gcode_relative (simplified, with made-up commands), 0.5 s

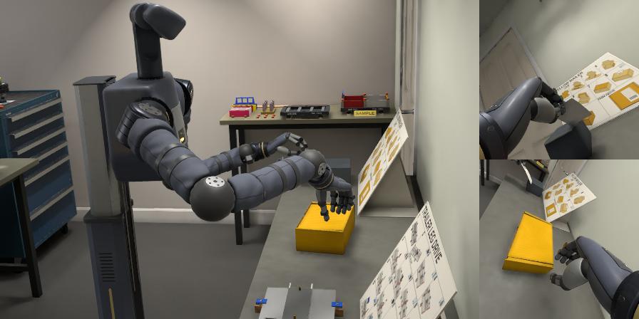R 535 -117 136, 4 16 -99, 55 82 16, 30, tips 15 25 124, 21 69 125, 4 70 125, -12 70 122, -27 72 109. L 477 488 139, 90 -12 -42, -42 6 -91, 0, tips 15 -42 123, 22 -52 126, 5 -53 125, -12 -49 120, -27 -49 109. Base. Camera 446 -1647 736, -9 96 -28, 100 8 -6

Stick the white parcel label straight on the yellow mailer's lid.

T1 G91 G1 X0.0 Y0.0 Z0.0 A0.0 B0.0 C0.0 S30.0
T2 G91 G1 X7.5 Y-137.6 Z2.5 A0.0 B0.3 C-1.8 S0.0
